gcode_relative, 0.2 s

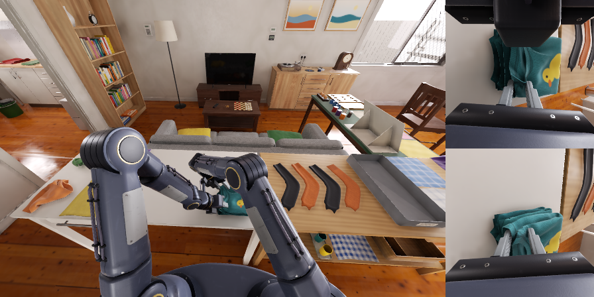R 507 21 917, 0 -53 -85, 1 -85 53, 32. L 409 22 917, 30 -52 -80, -9 -85 52, 23. Base. Camera 58 5 1596, 75 4 -66, 5 -100 0

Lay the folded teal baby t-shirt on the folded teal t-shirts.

T1 G91 G1 X-0.1 Y3.7 Z4.5 A0.0 B0.0 C0.0 S34.5
T2 G91 G1 X-0.3 Y4.2 Z3.6 A0.0 B0.0 C0.0 S31.7
